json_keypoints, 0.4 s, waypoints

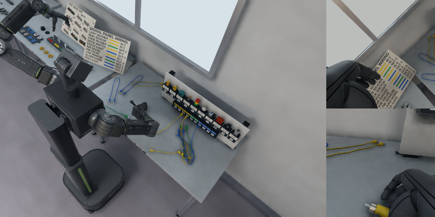R 545 -10 2, 19 56 -81, 97 -25 5, 14, tips 14 21 90, 14 58 91, 5 37 62, -8 33 55, -18 32 51. L 289 445 587, 0 0 -100, -100 0 0, 81, tips 13 10 103, 18 -89 104, 3 -90 105, -11 -90 102, -24 -88 86. Base. Camera -246 -717 1390, 52 32 -79, 65 -75 13
{"right": {"points": [522.4, -76.9, 98.6, 528.7, -5.2, 1.0, 561.8, -13.9, 2.8], "thumb": [14.1, 20.5, 90.4], "index": [14.4, 58.1, 91.3], "middle": [5.4, 36.5, 62.0], "ring": [-7.9, 33.3, 55.4], "little": [-17.9, 32.4, 50.5]}, "left": {"points": [289.5, 445.1, 707.1, 238.9, 444.9, 587.2, 339.5, 444.9, 587.0], "thumb": [12.6, 10.4, 103.3], "index": [17.7, -89.0, 104.2], "middle": [3.3, -89.5, 105.2], "ring": [-10.5, -90.1, 102.1], "little": [-23.7, -87.9, 85.7]}, "base": [0.0, 0.0, 0.000]}

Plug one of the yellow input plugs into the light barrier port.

{"right": {"points": [522.1, -75.4, 93.7, 528.8, -3.9, -3.9, 561.1, -12.3, -2.1], "thumb": [14.3, 20.3, 90.3], "index": [14.4, 56.2, 91.3], "middle": [5.4, 36.7, 62.0], "ring": [-8.0, 33.4, 54.8], "little": [-17.9, 32.4, 50.4]}, "left": {"points": [289.4, 445.2, 707.0, 238.8, 444.9, 587.1, 339.4, 445.0, 586.9]}}
